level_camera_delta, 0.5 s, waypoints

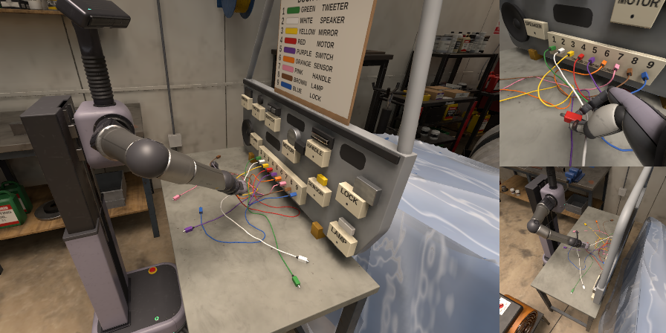R -48 574 847, -33 77 54, 90 9 42, 3, tips 12 29 105, 13 50 107, 5 38 53, -9 36 47. Base. Camera 673, 1 48 88, 100 -3 0

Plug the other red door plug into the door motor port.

R518497466498543504497t502512496i502487496m500500500r500500500 B500500500
